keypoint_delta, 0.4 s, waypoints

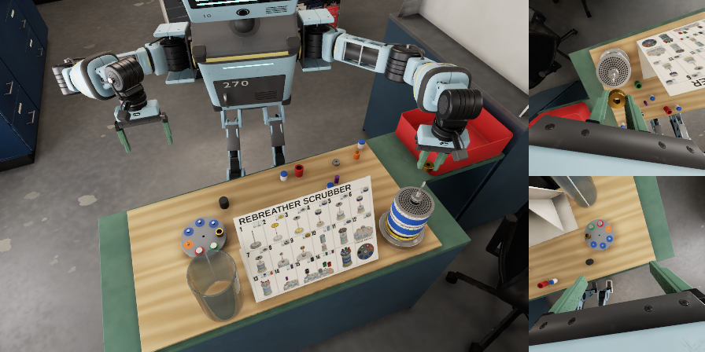R -370 709 701, 5 97 -25, -97 -1 -23, 110. L 410 731 609, -1 100 1, -98 -1 19, 29. Base. Camera 1084, -4 78 62, 100 5 0

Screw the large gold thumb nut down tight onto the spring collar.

L510507493510501496493499500 B500500500
